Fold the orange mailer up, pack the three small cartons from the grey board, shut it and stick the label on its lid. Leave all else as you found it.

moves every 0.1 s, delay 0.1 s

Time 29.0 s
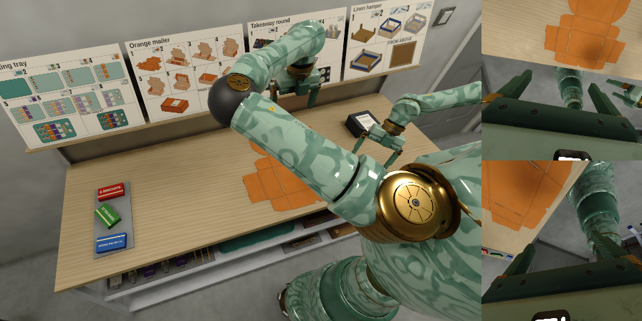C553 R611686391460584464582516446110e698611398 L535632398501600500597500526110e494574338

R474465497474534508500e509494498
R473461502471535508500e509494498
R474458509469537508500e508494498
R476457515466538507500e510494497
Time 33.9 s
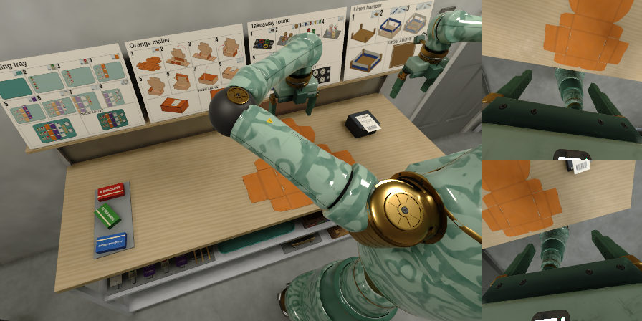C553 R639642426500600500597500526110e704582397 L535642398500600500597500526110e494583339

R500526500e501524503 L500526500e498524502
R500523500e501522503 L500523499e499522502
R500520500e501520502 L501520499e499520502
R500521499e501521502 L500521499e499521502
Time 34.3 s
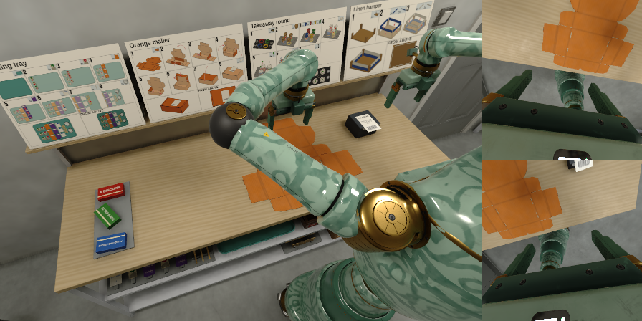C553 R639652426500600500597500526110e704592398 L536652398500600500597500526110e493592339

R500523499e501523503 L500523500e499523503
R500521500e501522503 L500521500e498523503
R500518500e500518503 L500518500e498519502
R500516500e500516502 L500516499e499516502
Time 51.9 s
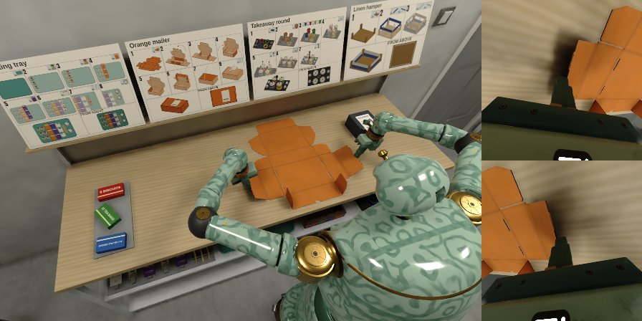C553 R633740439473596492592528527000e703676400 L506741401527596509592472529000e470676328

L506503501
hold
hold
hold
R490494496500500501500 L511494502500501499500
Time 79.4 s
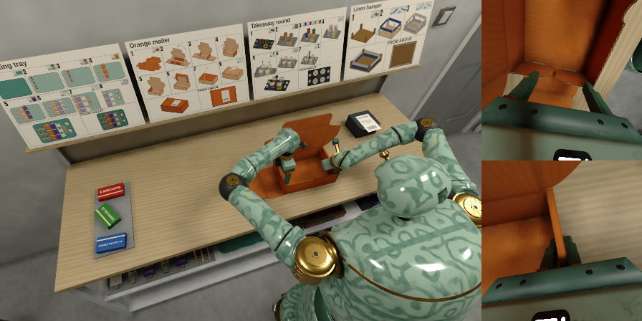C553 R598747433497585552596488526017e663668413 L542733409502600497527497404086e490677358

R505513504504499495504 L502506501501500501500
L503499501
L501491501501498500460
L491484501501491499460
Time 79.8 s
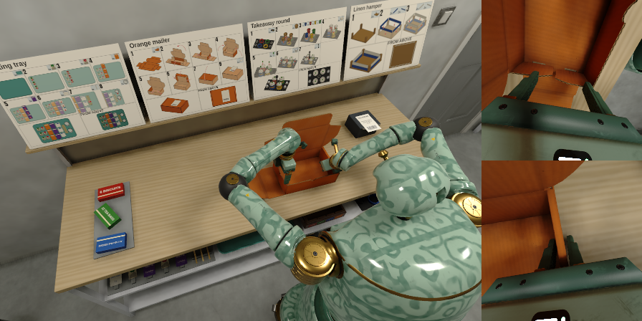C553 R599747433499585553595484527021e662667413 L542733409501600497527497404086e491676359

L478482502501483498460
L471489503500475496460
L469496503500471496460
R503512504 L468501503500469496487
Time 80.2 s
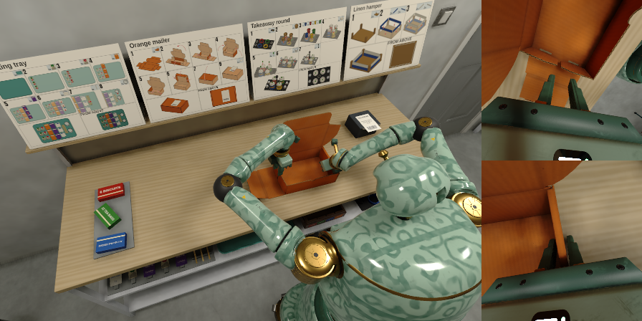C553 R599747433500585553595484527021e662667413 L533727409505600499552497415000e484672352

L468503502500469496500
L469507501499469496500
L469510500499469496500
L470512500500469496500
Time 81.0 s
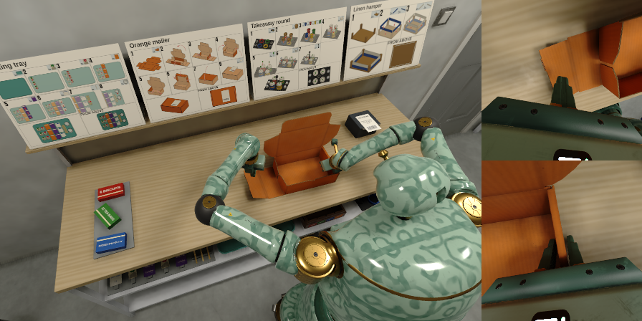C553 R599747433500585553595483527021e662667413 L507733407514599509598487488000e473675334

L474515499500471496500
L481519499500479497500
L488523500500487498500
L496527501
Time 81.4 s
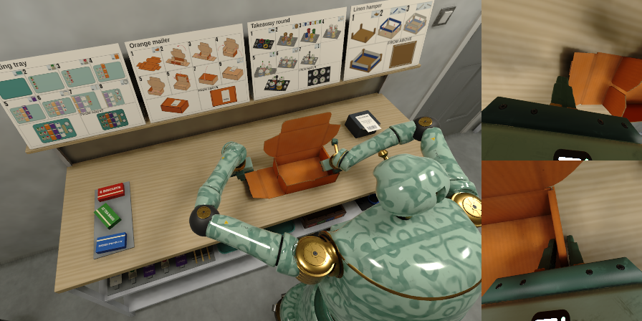C553 R599747433499584554595483527021e662667413 L497741406515598514595482524000e470678329

L501528501
L503518501
L501507501
hold
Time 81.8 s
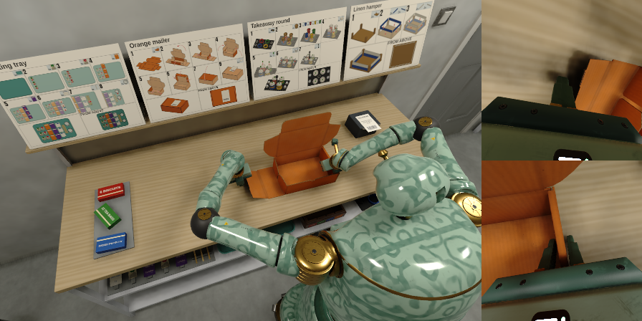C553 R599747433499584554595483527021e662667413 L497749406515598515595482526000e471682330

hold
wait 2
L501500500
L502499500
hold
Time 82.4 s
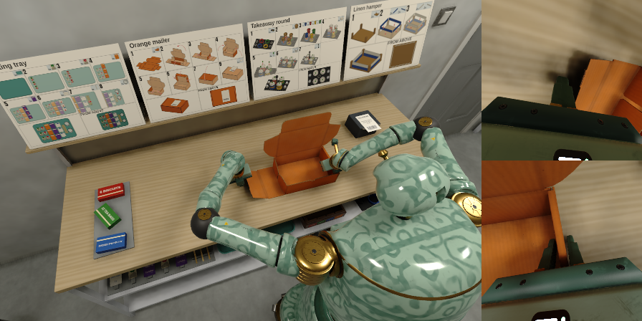C553 R599747433499584554595483527021e662667413 L497749406515598515595482526000e471682330

hold
L500501500
hold
L506500501e500496501
L516498503500500499500
R503506503 L521493505501500496500
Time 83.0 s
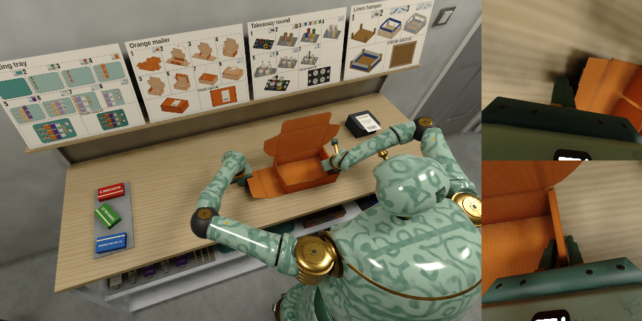C553 R599747433499584554595483527021e662667413 L500749407515598515595481526000e471681331

L520485505502500493500
L518479504502500491515
L519476504502500491500
L519476504501500492532
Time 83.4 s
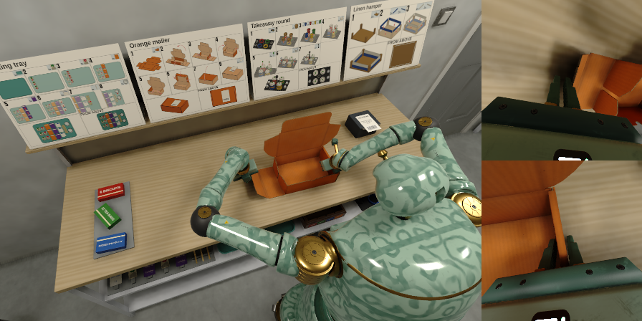C553 R599747433500584554595483527021e662667413 L508741409526595518592470526014e471679331

L517477504501500495500
L518479504500500497520
L520481505
L524484506500500500507
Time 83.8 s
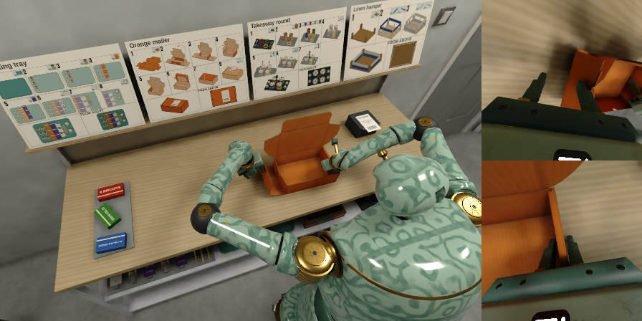C553 R599747434500584554595483527021e662667413 L515732410530593519590465526059e472676333

L529486507
L534489509
L537494509
L535500509
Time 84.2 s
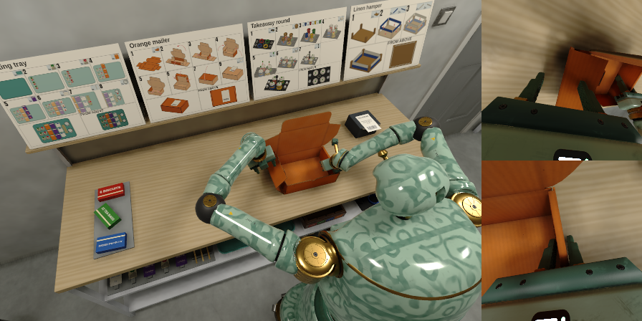C553 R599747434500584554595483527021e662667413 L528727414530593519590466526066e476674341

L531505508
L527510506500501499494e512500516
L523515505e511503514
L518517504500500500495
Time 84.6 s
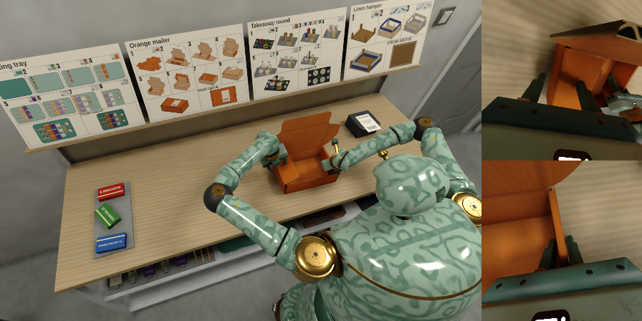C553 R599747434500584554595483527021e662667413 L540730417531593519590465526060e481674348

L513517503
L508515502501500503500
L505514502503499507500
L502513501505498511490
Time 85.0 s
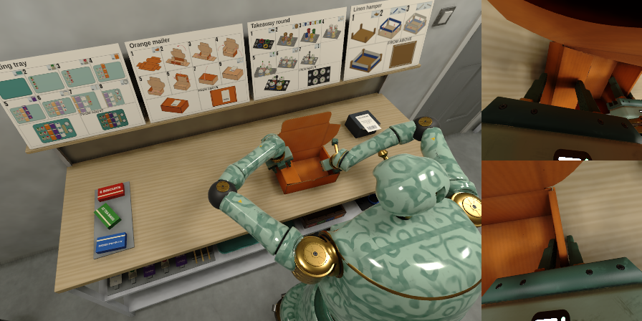C553 R599747434500584554595483527021e662667413 L544736418526594521591469526056e484676351

L498512500506498515500
L497513499508498516490
L495511500510497516500
L495509500511498515490
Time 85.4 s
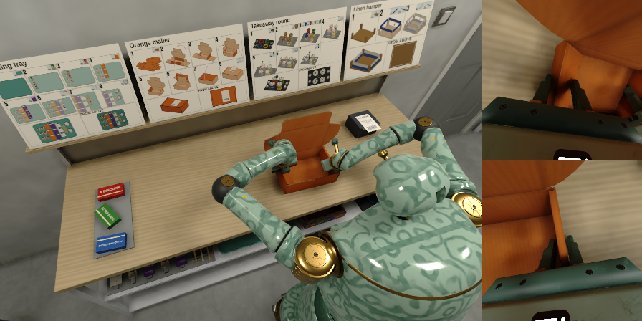C553 R599747434500584554595483527021e662667413 L542740418504595532595487527037e486673354

L494507499511499515489
L494506499509500515494
L493506499504500516500
L491505499503500515493
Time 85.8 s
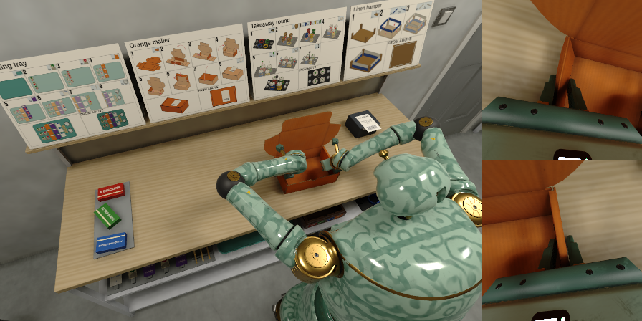C553 R599747434500584554595483527021e662667413 L541742418484589543596505527024e490672358

L491505499504500511496
L493505500505500506490
L494506500503500503493
L495507500
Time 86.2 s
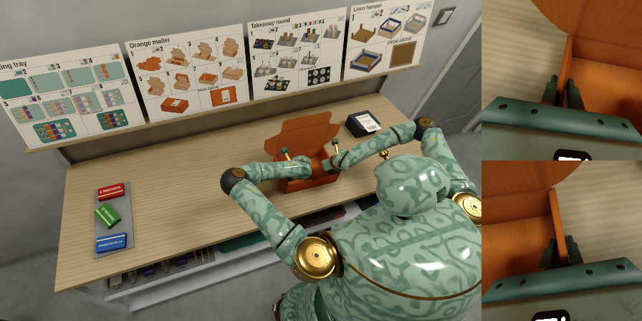C553 R599747434500584554595483527021e662667413 L539743417477584549596512526017e492672359

L496508500
L496510500498499502495
L496511500498499501497
L497513501
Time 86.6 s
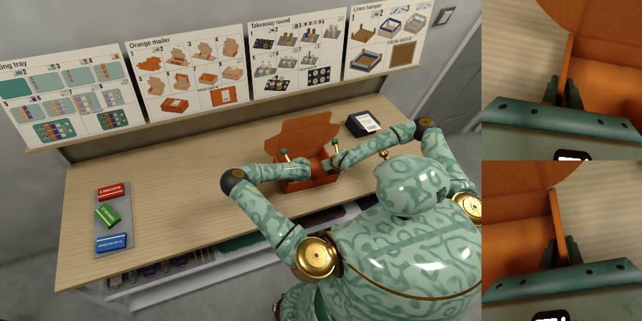C553 R599747434500584554595483527021e662667413 L539744417476584549596512526017e492673360

L497514501
L497514501499499502505
L497515500
L497516501
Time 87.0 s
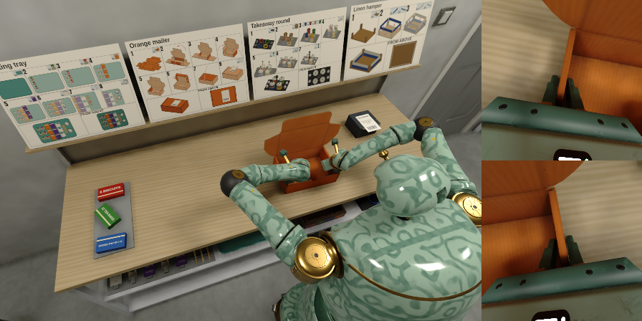C553 R599747434500584554595483527021e662667413 L539746417476584548596512526017e492674360

L497517501
hold
L498516502
hold
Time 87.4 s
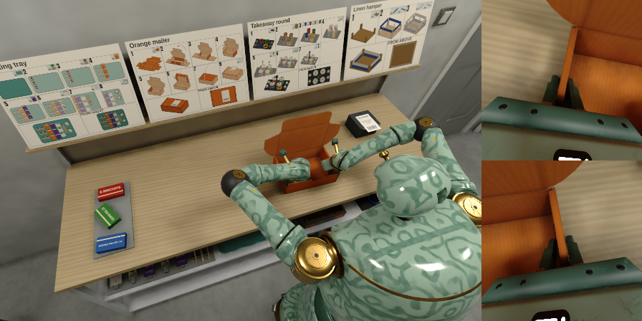C553 R599747434500584554595483527021e662667413 L539747417475585546595513527017e492674360

hold
hold
hold
hold
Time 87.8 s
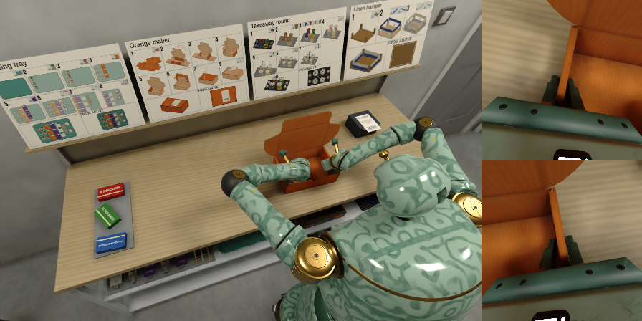C553 R599747434500584554595483527021e662667413 L539747417476585546595513527018e492675360

hold
L496513502502500504510
L495513502501500506503
hold
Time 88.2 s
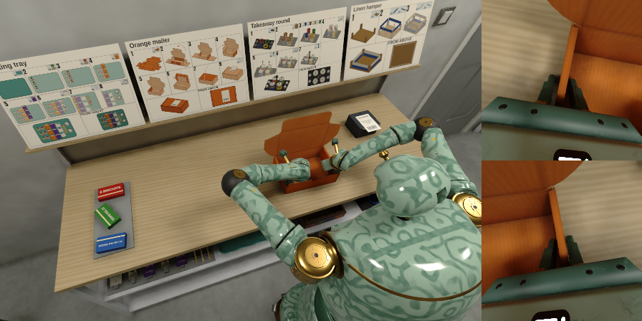C553 R599747434500584554595483527021e662667413 L538748416473585545595516526021e493674361

hold
hold
hold
hold
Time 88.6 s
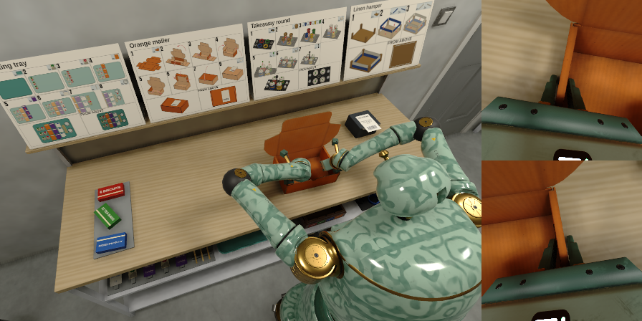C553 R599747434500584554595483527021e662667413 L538748416473585545595517526021e493674361

hold
hold
hold
hold
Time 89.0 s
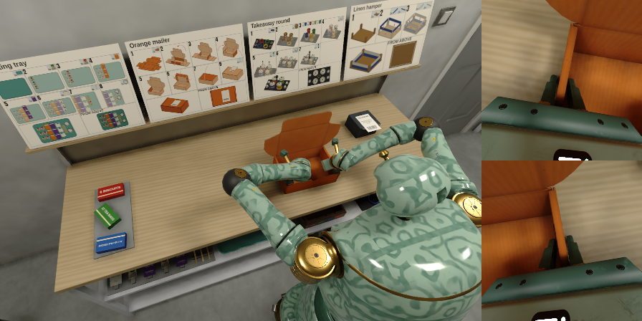C553 R599747434500584554595483527021e662667413 L538748416473585545595517526021e493674361

R501506502501500500513 L496511502503499501513
R502503502501500502500 L495505502503499499500
R503499502501500504500 L494498502504499498500
R503494502501500504500 L495492502504500499500
R501486502 L498485501
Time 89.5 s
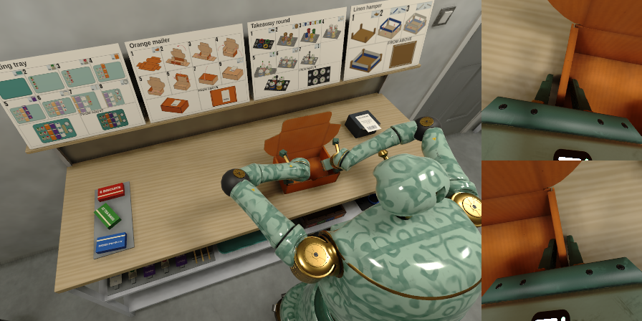C553 R600746434498585553596486526021e665667413 L538747417474585546595514527034e491674359

R497468500e501476496 L503467501e501477498
R496453497500500500540e501466493 L506453499501500500540
R500453491497500500540 L504453492497500498540
R507463485492501500511 L500463484493499496540
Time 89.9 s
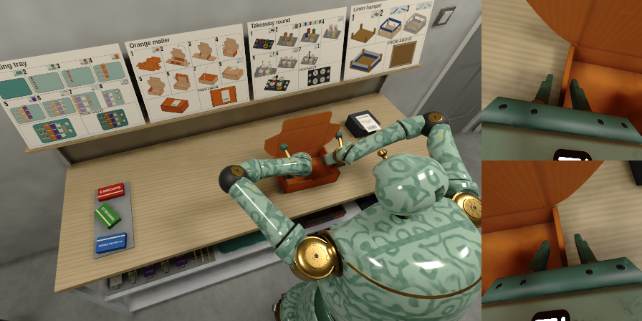C553 R599732433496584554596488526074e667655410 L539732417475584548596513527051e491662357

R515476479487501499500 L496475474489499495500
R521483474484501499500 L493483467485499493500
R524487470482501500500 L491487463484499492500
R524487470482502500500 L491488462484499492500
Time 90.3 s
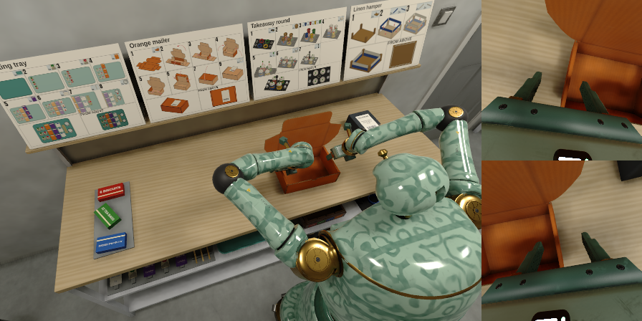C553 R606721424497593538596492528074e677649406 L537722405483593533596508526075e485656349

R524487470482502500500 L492488461483499492500
R524486469481501500500 L492487461483499492500
R525486469481501500500 L492486462483499492500
R523487471483501499500 L492487464484499493500
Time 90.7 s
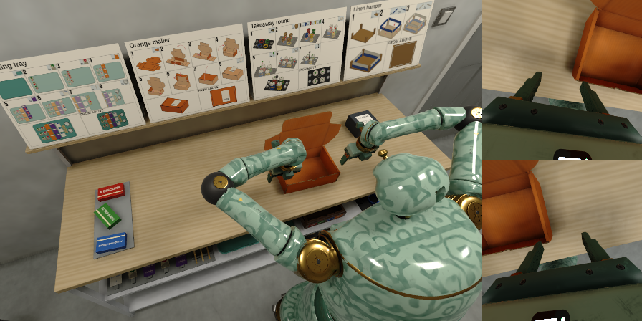C553 R616716412498599513596499528074e689647402 L535716390495599512597502526075e479653339

R514492481489501499500 L495492477490499496500
R505497492 L498497491495499498500
L500500498
R501501500499500500500 L500500499499500500500
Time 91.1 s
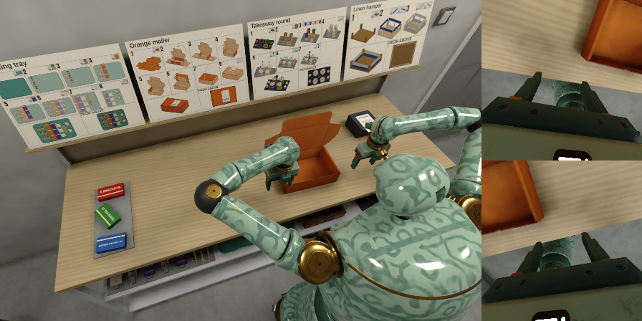C553 R621713406499600501596501527074e692646400 L533713382501600500596499527075e477652335

L500500499
hold
hold
hold
L500500499
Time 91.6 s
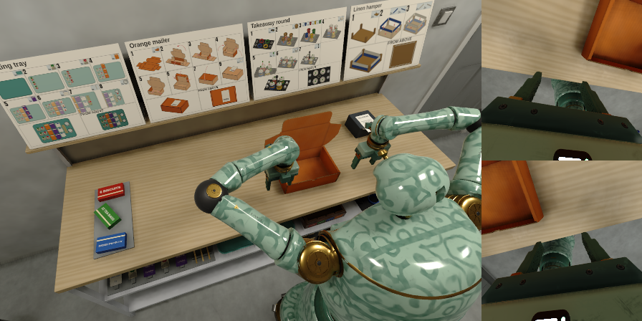C553 R621713406499600500596501527074e692646400 L533713382501600500596499527075e477652335

R501499498
hold
hold
R500500500
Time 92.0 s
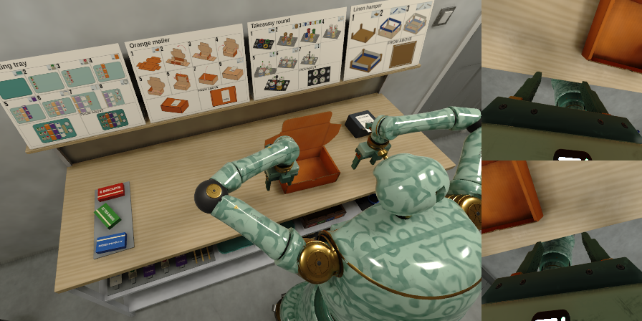C553 R621713406499600500596501527074e692646400 L533713382501600500596499527075e477652335

hold
B500502501
B501506502
L499500499 B503513504
B504521506
B505529508
